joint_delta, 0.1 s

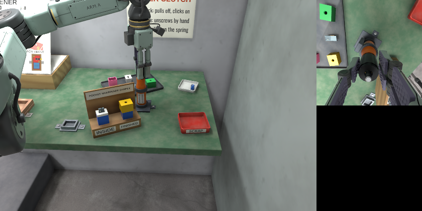R joints -56 95 76 100 -98 -103 163, 723 49 914, -1 0 -100, -49 -87 0, 35. Torso joints 618. Base. Camera 131 -399 1290, 69 44 -58, 54 -84 1

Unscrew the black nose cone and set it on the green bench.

R500500500500500500499483 B500500500
